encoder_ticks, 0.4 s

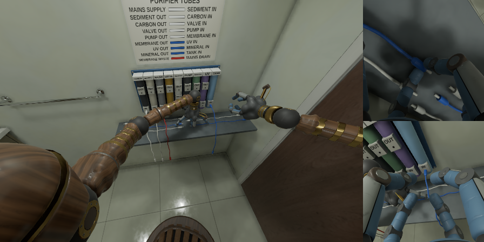R joints 63 94 -100 124 24 -29 -129, 777 -140 1160, 78 51 -37, -9 -49 -87, 39, tips 0 -29 179, 30 0 179, 0 30 178, -30 0 179. L joints 21 63 -71 67 58 -95 63, 820 118 857, 0 0 -100, -92 -40 0, 8, tips 0 14 177, 135 0 167, 0 -14 177, -138 0 164. Torso joints 338. Base. Head 15 44. Camera 117 20 1586, 69 19 -70, 26 -97 0
2761,3122,915,3464,2316,1712,581,39,0,-29,179,30,0,179,0,30,178,-30,0,179,2292,2769,1240,2807,2706,968,2760,8,0,14,177,135,0,167,0,-14,177,-138,0,164,338,0,0,2048,2219,2548

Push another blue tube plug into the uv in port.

2762,3122,915,3465,2316,1712,581,40,0,-29,179,30,0,178,0,30,179,-30,0,179,2298,2786,1232,2823,2723,958,2773,0,0,-4,166,131,0,170,0,12,160,-125,0,172,338,0,0,2048,2218,2548
